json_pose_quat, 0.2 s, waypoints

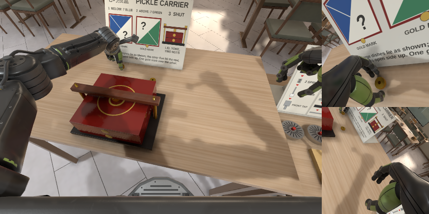R 369 -368 217, 0 -1 -100, 93 38 0, 47, tips 15 16 124, 24 78 125, 6 78 125, -10 40 66, -21 39 59. L 701 211 25, -1 0 -100, -95 -32 1, 41, tips 15 -19 124, 24 -75 125, 6 -75 125, -10 -40 66, -22 -39 60. Base. Head 0 55. Camera 94 -2 504, 57 0 -82, 0 -100 0
{"right": {"position": [0.369, -0.368, 0.217], "rotation": [0.002, 0.558, 0.830, -0.002], "gripper": 0.047, "thumb": [0.015, 0.016, 0.124], "index": [0.024, 0.078, 0.125], "middle": [0.006, 0.078, 0.125], "ring": [-0.010, 0.040, 0.066], "little": [-0.021, 0.039, 0.059]}, "left": {"position": [0.701, 0.211, 0.025], "rotation": [0.002, 0.811, -0.585, -0.003], "gripper": 0.041, "thumb": [0.015, -0.019, 0.124], "index": [0.024, -0.075, 0.125], "middle": [0.006, -0.075, 0.125], "ring": [-0.010, -0.040, 0.066], "little": [-0.022, -0.039, 0.060]}, "base": [0.000, 0.000, 0.000], "head": [0.000, 0.961]}

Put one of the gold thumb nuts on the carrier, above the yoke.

{"right": {"position": [0.369, -0.368, 0.218], "rotation": [0.003, 0.558, 0.830, -0.003], "ring": [-0.010, 0.040, 0.065]}, "left": {"position": [0.701, 0.211, 0.015], "rotation": [0.002, 0.811, -0.584, -0.002], "thumb": [0.015, -0.018, 0.124], "index": [0.023, -0.075, 0.125], "middle": [0.007, -0.075, 0.125], "ring": [-0.010, -0.040, 0.067], "little": [-0.021, -0.039, 0.059]}}
